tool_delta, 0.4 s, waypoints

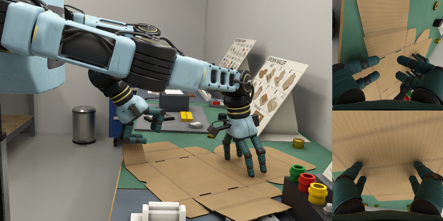R 226 339 904, 21 98 6, -32 1 95, 107, tips 18 -61 131, 19 63 130, -19 59 131, -19 -59 131. L -27 295 943, 56 82 15, 75 -57 34, 30, tips 19 24 109, 19 -22 108, -19 -24 109, -19 24 109. Base. Camera 357, 1 22 98, 100 -4 0

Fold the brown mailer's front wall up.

R502502504499500500490t501504501i500494502m500500500r500500500 L486479513499504508504t500500500i500493503m500500500r500500500 B500501501
